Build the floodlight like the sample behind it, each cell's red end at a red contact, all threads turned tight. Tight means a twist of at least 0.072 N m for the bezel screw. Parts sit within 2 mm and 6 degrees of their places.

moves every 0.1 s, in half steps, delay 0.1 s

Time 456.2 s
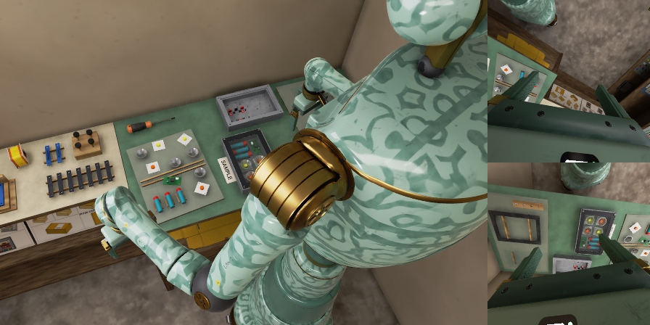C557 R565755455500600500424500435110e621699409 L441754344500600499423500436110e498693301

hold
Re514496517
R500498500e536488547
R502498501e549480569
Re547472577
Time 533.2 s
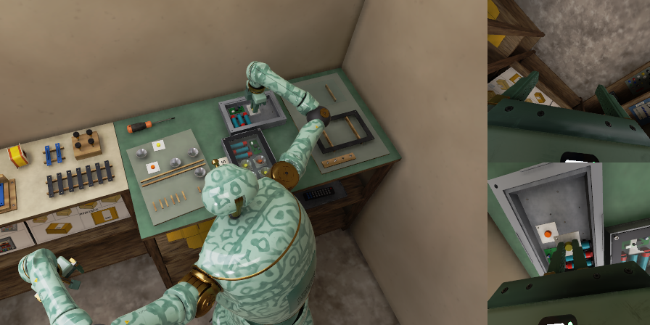C557 R529820519500600501535501406015e590792487 L378817331501600500444501417110e429750281

R508504494
hold
hold
R500500500
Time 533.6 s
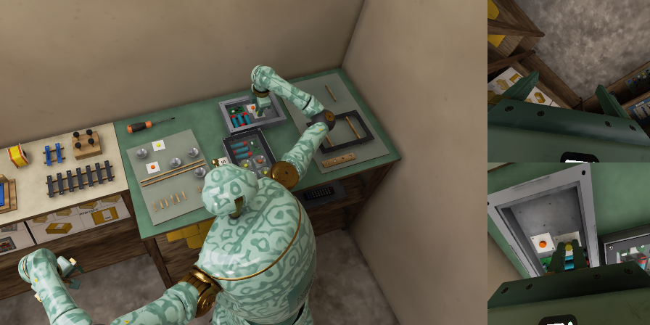C557 R533822517501600501533500406015e593793485 L378817331501600500444501417110e429750281

R500504500
R500508500
R501510498
R503510500
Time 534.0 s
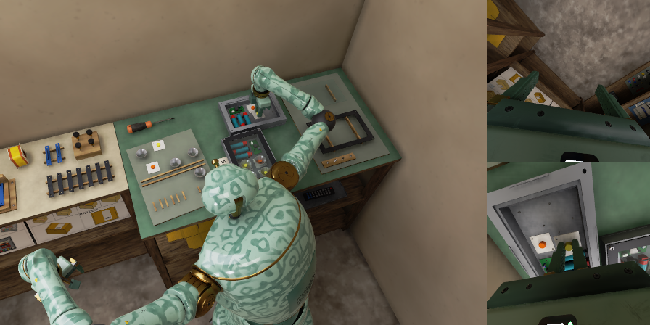C557 R533823517501600501533500406015e593793485 L378817331501600500444501417110e429750281

R503512500
R501512498
R501510498
R500510500
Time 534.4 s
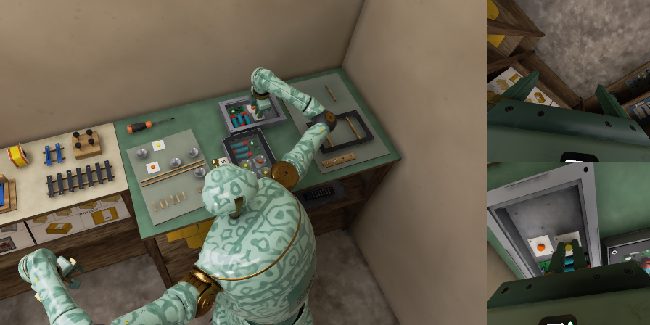C557 R533826517501600501534500406015e594793485 L378817331501600500444501417110e429750281

R500510500
R501510498
R501510498
R500512500
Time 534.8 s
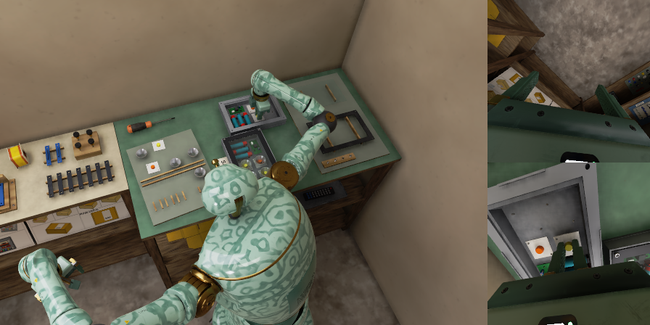C557 R533828517501600501534500406015e595793484 L378817331501600500444501417110e429750281

R500512500
R501510498
R501510498
R502508501
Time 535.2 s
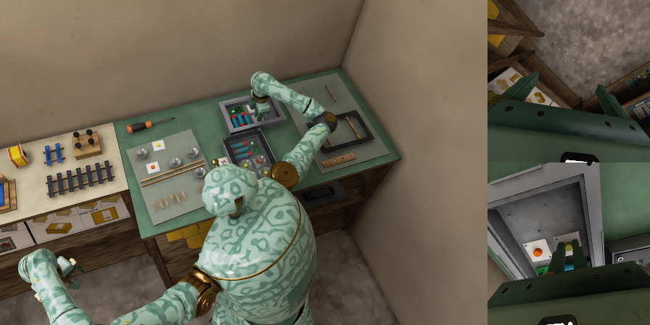C557 R533831517501600501534500406015e595794484 L378817331501600500444501417110e429750281

R502504501
R502504501
hold
R502500501
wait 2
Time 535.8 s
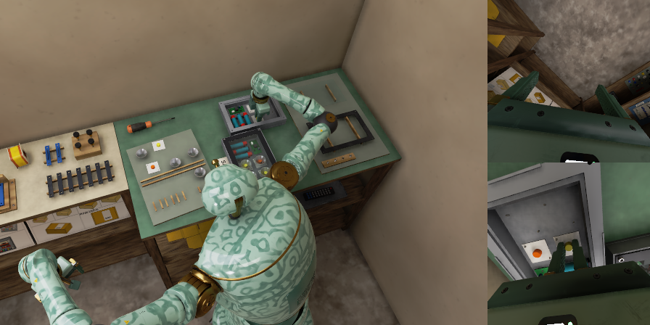C557 R533831517501600501534500406015e595794484 L378818331501600500444501417110e429750281

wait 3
R502500501500500500510
R503500500500500500505
R501500498
hold
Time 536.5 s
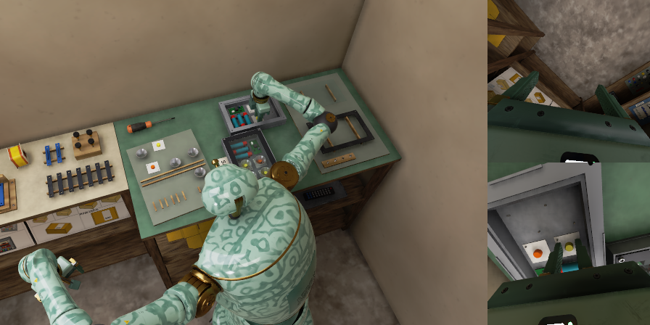C557 R533831517501600501534500406024e595794484 L378817331501600500444501417110e429750281

R500488500
R500464500
R495448496
R485448493
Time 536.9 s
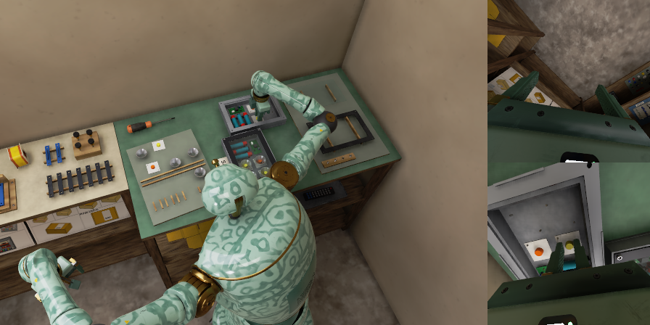C557 R533828517501600501534500406020e595793484 L378817331501600500444501417110e429750281

R462460486501500498506
R432472475
R407482464500502500500
R391490459
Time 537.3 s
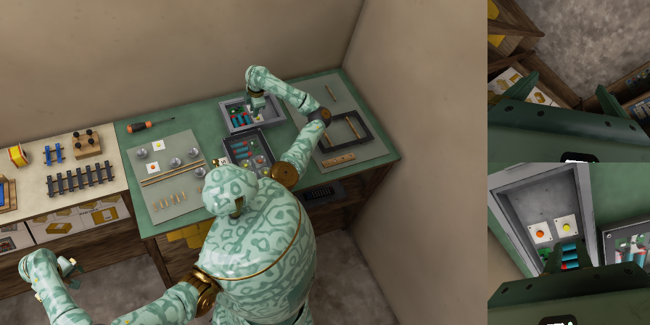C557 R525820514501600501534501406026e588791489 L378817331501600500444501417110e429750281

R382494456500504500500
R380498455500504500500e404478531
R379498454499504502500
R379498454500504503500
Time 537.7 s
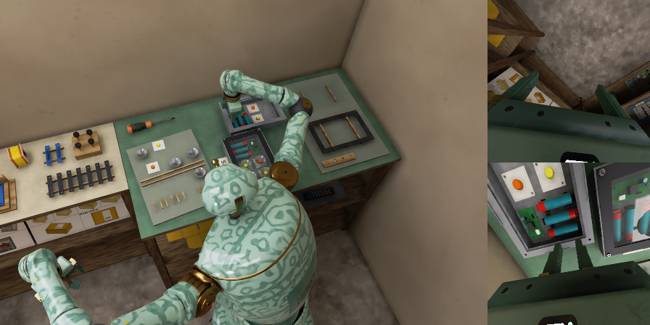C557 R501819505502600501531501405026e569787496 L378817331501600500444500417110e429750281

R379500457
R379500457502502501500
R379498457502504501500
R379498457500504503500
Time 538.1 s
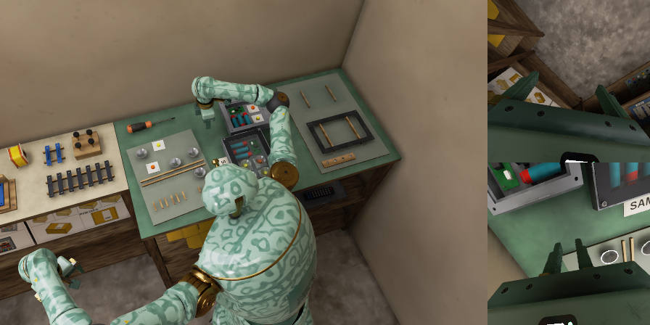C557 R476819495502600501529501404026e545783498 L378818331501600500444500417110e429750281

R378498455
R379500457500502503500
R385504459500504503500
R395510462
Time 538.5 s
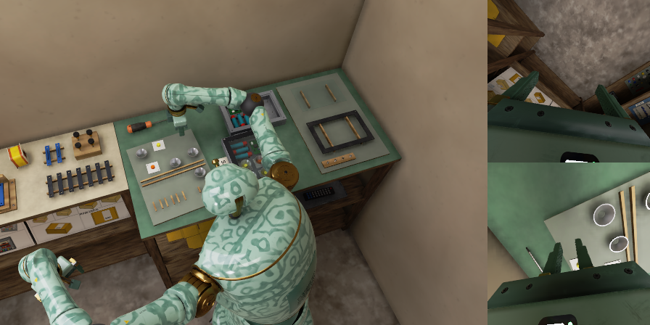C557 R450819485501600501527501404026e520781492 L378817331501600500444500417110e429750281

R415514469502502501500
R437514478502502501500
R462510489
hold
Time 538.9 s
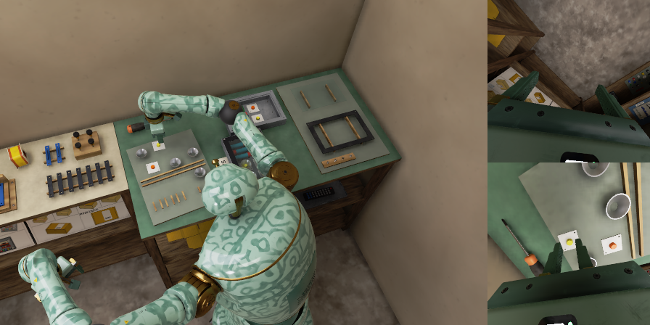C557 R432821477502600501525501403026e503782482 L378818331501600500444501417110e429750281

R499500502
R502498501
hold
R502506501
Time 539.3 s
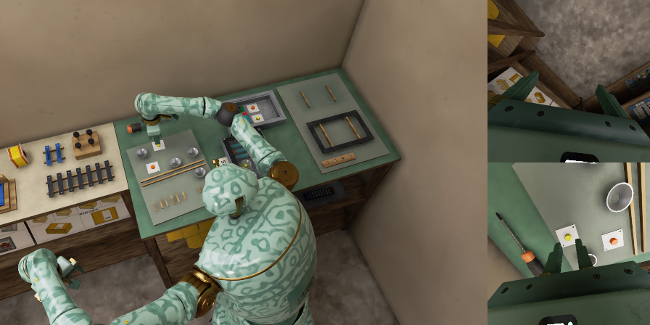C557 R430822477501600502525501403026e501782481 L378817331501600500444501417110e429750281

R502522501
R500536503
R502540501
R502534501
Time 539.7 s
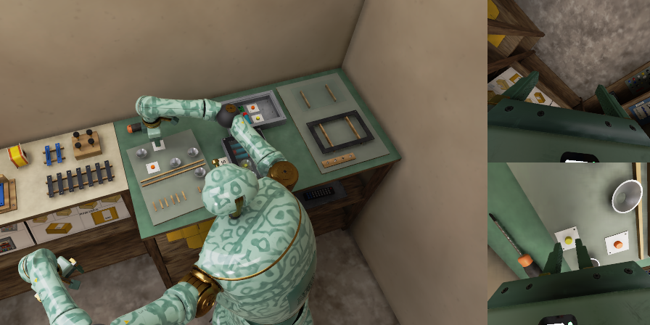C557 R430827477501600502525501403026e501785482 L378818331501600500444501417110e429750281

R503524500
R501514498
hold
hold
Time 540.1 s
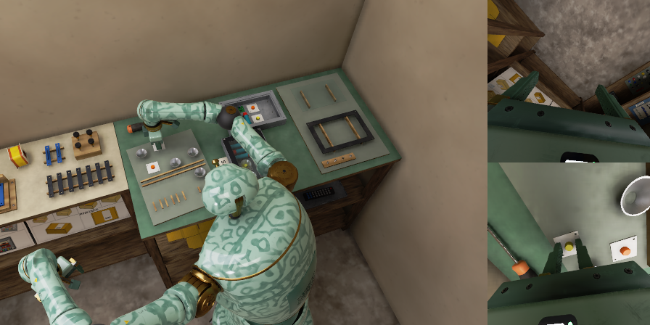C557 R430832478501600502525501403026e502788483 L378817331501600500444501417110e429750281

R500498500500500500483
hold
hold
hold
